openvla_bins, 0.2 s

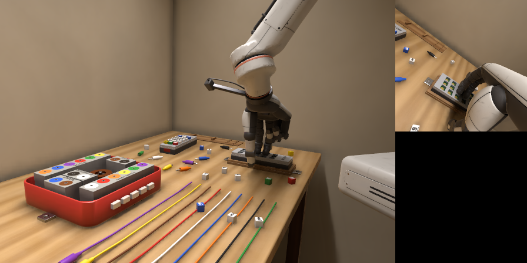R 168 64 829, 0 96 28, 50 -24 83, 65, tips 21 23 176, 33 108 178, 9 109 176, -14 57 94, -31 55 84. Base. Camera 281, 3 -98 -21

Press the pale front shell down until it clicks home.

128 117 126 128 128 128 127 128 128 128 128 129 128 128 129 129 128 128 128 128 128 128 128 128 128
